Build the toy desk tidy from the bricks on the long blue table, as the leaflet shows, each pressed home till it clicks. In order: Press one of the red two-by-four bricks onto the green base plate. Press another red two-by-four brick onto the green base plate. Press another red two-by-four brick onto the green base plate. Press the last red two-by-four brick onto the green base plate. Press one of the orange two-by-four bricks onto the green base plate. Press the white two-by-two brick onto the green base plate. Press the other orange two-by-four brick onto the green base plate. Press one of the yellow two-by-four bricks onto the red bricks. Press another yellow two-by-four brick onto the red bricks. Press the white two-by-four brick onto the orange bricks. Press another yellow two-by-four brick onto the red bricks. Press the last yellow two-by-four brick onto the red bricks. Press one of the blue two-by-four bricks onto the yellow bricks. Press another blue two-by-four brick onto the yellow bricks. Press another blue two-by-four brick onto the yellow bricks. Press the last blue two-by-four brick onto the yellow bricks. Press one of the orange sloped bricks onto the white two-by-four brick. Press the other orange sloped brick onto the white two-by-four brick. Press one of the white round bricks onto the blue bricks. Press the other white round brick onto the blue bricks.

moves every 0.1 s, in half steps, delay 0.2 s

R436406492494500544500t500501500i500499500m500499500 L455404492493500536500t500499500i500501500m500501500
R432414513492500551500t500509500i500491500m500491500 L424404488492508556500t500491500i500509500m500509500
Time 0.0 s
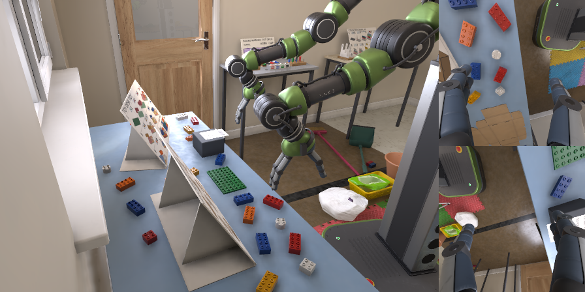C528 R539618538508600501402508484126t500425646i512574647m488574647e607527548 L559618425513599502598487516126t500575645i512426647m488426647e622524436

R430424543492500562500t500512500i500488500m500488500 L442440492494522568500t500488500i500512500m500512500
R433426576491500566500t500511500i500489500m500489500 L409398489491536590500t500489500i500511500m500511500
R444424604494500561500t500510499i500490499m500490499 L375330488487546597500t500489500i500511500m500511500
R454420619497502552500t500511500i500489500m500489500 L351294485483552599500t500489500i500511500m500511500
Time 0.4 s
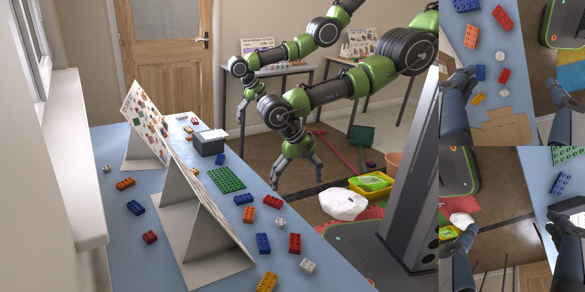C528 R540621543502600499401502484112t500435646i512564647m488564647e611531550 L560621425505600502599495509113t500566646i512436647m488436647e627529437

R461424634t500511500i500489500m500489500 L378308489482558589500t500489500i500511500m500511500
R465432639501504540500t500512500i500488500m500488500 L414328496478564579500t500496500i500499500m500499500
R480444646t500511500i500489500m500489500 L446324497476564572500t500492500i500506500m500506500
R501456652505504532500t500511500i500489500m500489500 L487326500473560562500t500496500i500504500m500504500
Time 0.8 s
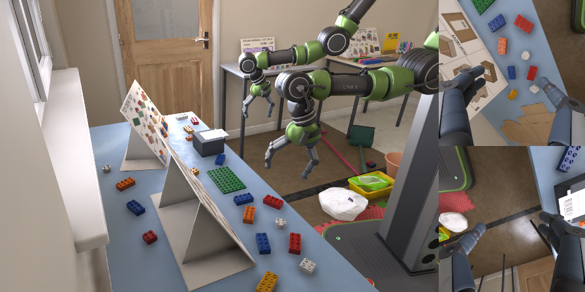C528 R546623562494600496401493485087t500447646i512551647m488551647e624541558 L549607425471596503593529479088t500553646i512448647m488448647e643542441

R525466654t500511500i500488500m500488500 L520330502470554555500i500504500m500504500
R545474651507502527500t500512500i500488500m500488500 L541334503469548546500
R567482642508502523500t500503500i500498500m500498500 L556344504469542540500t500490499i500507500m500507500
R587490631507502514500t500511498i500492499m500492499 L568356502471536533500t500499500i500502500m500502500
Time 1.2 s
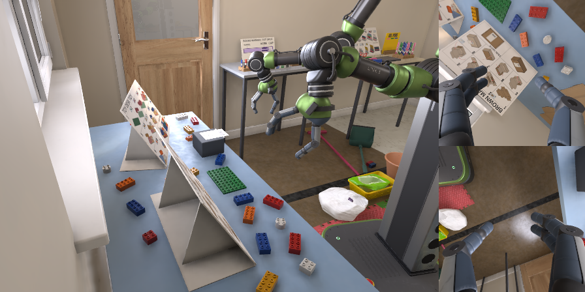C528 R557627585490599495401489488060t500461646i512538647m488538647e635547566 L548585426447585505569547445081t500549646i512451647m488451647e658549444

R606496618506504511500t500503499i500498499m500498499 L570376499474528528500t500494500i500505500m500505500
R624504603504504505500t500511497i500491498m500491498 L563400498480522522500t500505500i500499500m500499500
R640506587503504501500t500499500i500499500m500499500 L546430499486514515500
R647502577504502499500t500498501 L527460499492508509500t500504500
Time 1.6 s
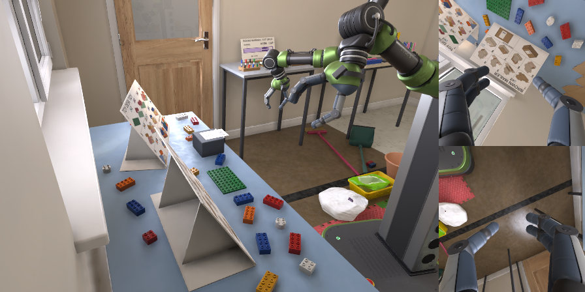C528 R575629605486599496402485489045t500469645i512531646m488531646e649552569 L559564426435576505548546425072t500544646i512455647m488455647e671554446

R651498565504502499500
R657494552503504497500
R659488539502504495500 L504496499
R661482527504504492500
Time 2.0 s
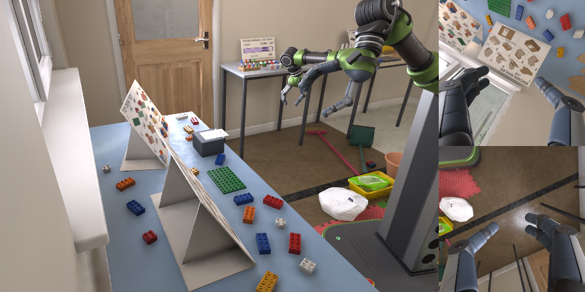C528 R599628618485599497402485490045t500468645i512530646m488530646e663555566 L563557426432573505542544421077t500548646i512454647m488454647e676555446

R664478516504504492500
R664474503501506491500
R650474493501506491500 L504498499
R625476489499506492500
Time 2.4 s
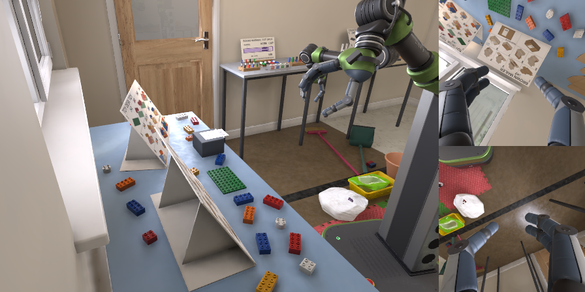C528 R625624622488599500401488492045t500468645i512530646m488530646e675556557 L563557426432573505542544421077t500548646i512454647m488454647e676555446

R589482489
R551492495498502494500
hold
hold
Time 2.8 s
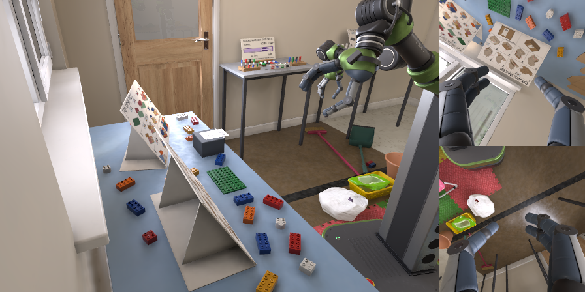C528 R644620620491600500401491495045t500468645i512530646m488530646e681555546 L563557426432573505542544421077t500548646i512454647m488454647e676555446

hold
hold
R505502502 L504502501
B505498500
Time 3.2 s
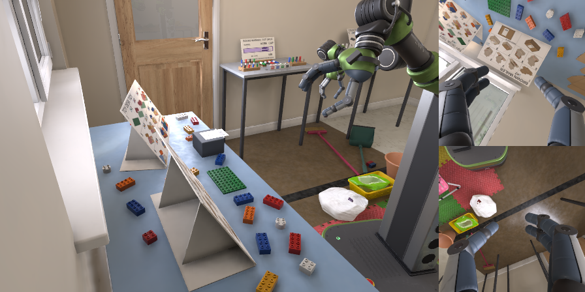C528 R645620620493600500400493495045t500468645i512530646m488530646e681555545 L563557426432573505542544421077t500548646i512454647m488454647e676555446

L504502501 B513494500
L501502502500500500500 B523489500
B532484500
L493510504 B541481500
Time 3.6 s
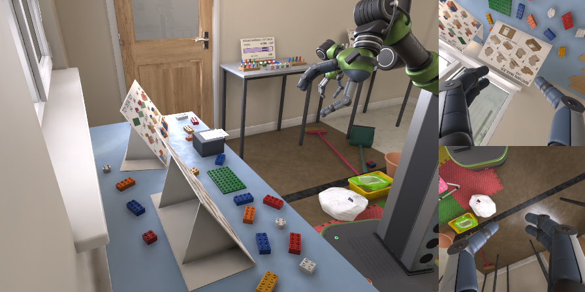C528 R643619621493600500400493495045t500468645i512530646m488530646e679555545 L561557426431573505542545421077t500548646i512454647m488454647e674555447

L495510504499500498500 B547478500
L501508502499500498500 B551476500
B553475501
B553476501
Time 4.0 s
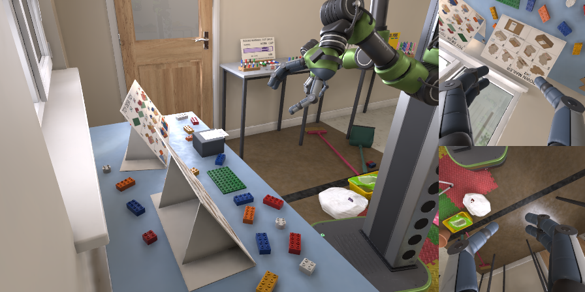C528 R624620626493600500400493495045t500468645i512530646m488530646e662555550 L541558432432573505542544421077t500548646i512454647m488454647e657555452

B551476500
B547478500
B541480501
B535483501
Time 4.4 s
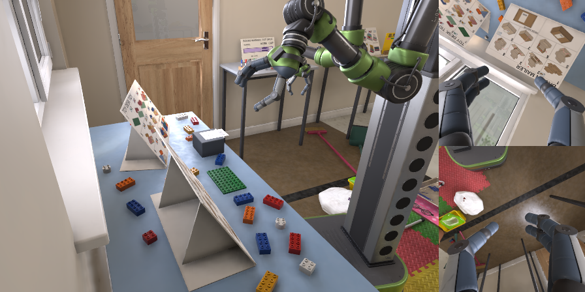C528 R603619631493600500400493495045t500468645i512530646m488530646e639555557 L521558437432573505542545421077t500548646i512454647m488454647e634554458

B527486500
R491508511 B518491500
R499504504
R507498496501500502500 B503497503
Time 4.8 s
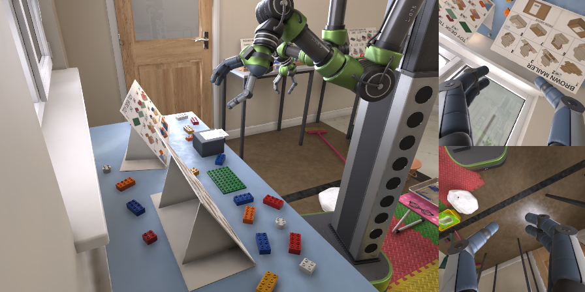C528 R587620637493600499400493495045t500468645i512530646m488530646e621556566 L504559442433574505543544421077t500548646i512454647m488454647e614554463

B505494507
B512491511
B519489512
B529487512
